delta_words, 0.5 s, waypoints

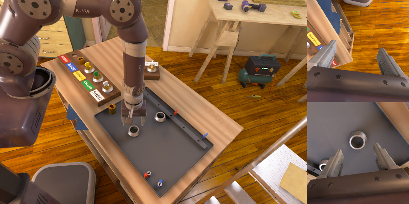R -37 667 455, -1 100 0, -100 -1 -7, 69. L -600 455 640, 0 100 0, -99 0 -11, 94. Base. Camera 1555, 6 76 65, 100 -7 0

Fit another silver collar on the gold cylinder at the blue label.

R right 3 down 11 near 2 tipaway 0 L left 1 B500500500
